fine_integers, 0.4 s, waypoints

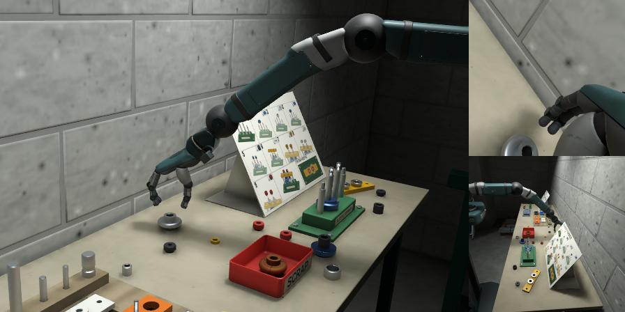R 798 102 73, 0 0 -100, 99 12 0, 52, tips 15 13 124, 24 80 125, 6 81 125. Base. Camera 268 1162 555, 32 -90 -29, -93 -35 6
79757,10240,7273,-20869,-23452,24,5221,1519,1328,12405,2418,8017,12546,646,8081,12521,0,0,0

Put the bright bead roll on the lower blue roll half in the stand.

79730,10185,6226,-20889,-23474,-5,4296,1519,1828,12405,2418,7517,12546,646,7581,12521,-1,0,1
